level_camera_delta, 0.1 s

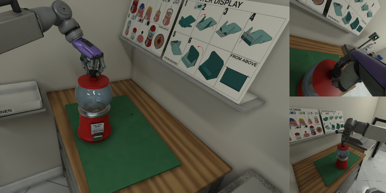R -168 320 691, 0 100 1, 99 1 -16, 26, tips 14 25 122, 24 67 123, 6 67 122, -8 28 65, -17 31 57. Base. Camera 646, 6 51 86, 99 -12 0

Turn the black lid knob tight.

R500500499499537500485t503519494i499491498m499492498r500500499l500500501 B500500500
